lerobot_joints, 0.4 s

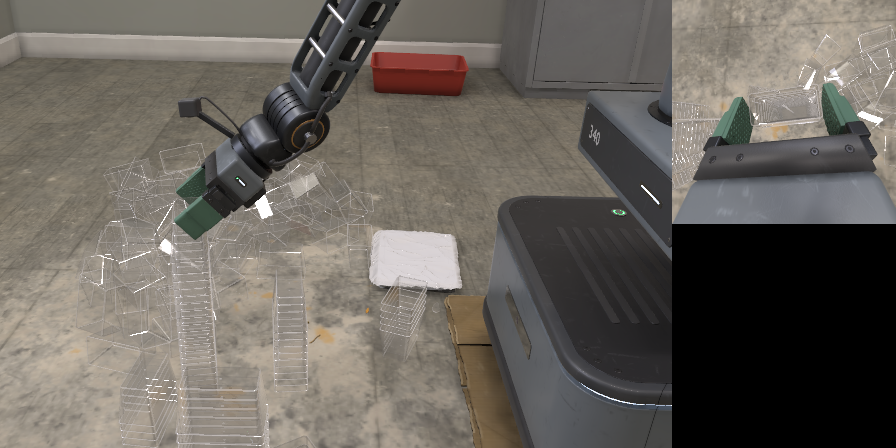R joints 13 72 80 132 26 -151, 687 -83 285, 75 15 -65, 19 -98 0, 84. Torso joints 53. Camera 491 752 681, 0 -90 -44, -100 -1 2
{"j1.pos": 13.5, "j2.pos": 71.8, "j3.pos": 79.6, "j4.pos": 132.3, "j5.pos": 26.1, "j6.pos": -151.3, "grip.pos": 90, "t1.pos": 53.5}

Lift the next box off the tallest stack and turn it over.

{"j1.pos": 13.6, "j2.pos": 64.4, "j3.pos": 84.9, "j4.pos": 128.6, "j5.pos": 24.8, "j6.pos": -147.3, "grip.pos": 83, "t1.pos": 53.5}
